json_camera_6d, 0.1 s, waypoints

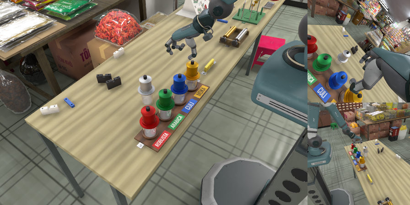R 102 -179 905, 2 69 72, -91 -29 30, 40, tips 15 9 115, 15 85 116, 6 43 74. Base. Camera 775, -5 -70 -71
{"arm": {"position": [0.102, -0.179, 0.905], "rotation": [-0.418, 0.661, -0.623, -0.908, -0.292, 0.300], "gripper": 0.040, "thumb": [0.015, 0.009, 0.115], "index": [0.015, 0.085, 0.116], "middle": [0.006, 0.043, 0.074]}, "base": [0.000, 0.000, 0.000]}

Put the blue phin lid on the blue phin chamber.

{"done": true}
